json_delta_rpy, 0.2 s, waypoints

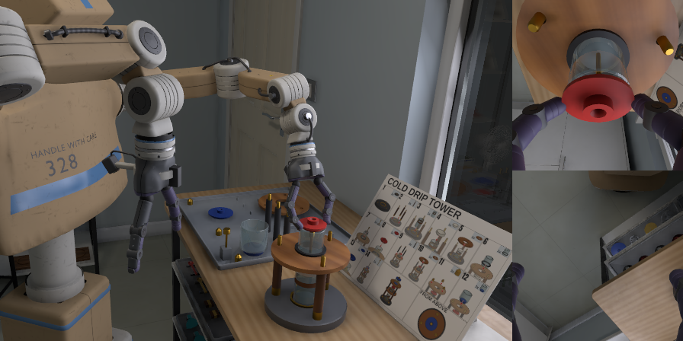R 366 -184 319, 0 0 -100, 0 100 0, 126, tips 0 -74 146, 0 74 147. L 567 182 230, 27 -30 -92, 72 69 -1, 57, tips 0 38 146, 0 -36 146. Base. Camera 694 -810 687, -25 91 -33, 96 27 5

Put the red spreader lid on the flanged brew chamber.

{"right": {"position": {"x": -0.1, "y": 0.0, "z": 0.1}, "index": {"index_x": 0.0, "index_y": -0.1, "index_z": 0.0}}, "left": {"position": {"x": -0.2, "y": 0.0, "z": -4.5}, "rotation": {"roll": 0.0, "pitch": -0.1, "yaw": 0.1}, "grip": 0.34, "thumb": {"thumb_x": 0.0, "thumb_y": -12.3, "thumb_z": -1.9}, "index": {"index_x": 0.0, "index_y": 17.4, "index_z": -3.0}}}
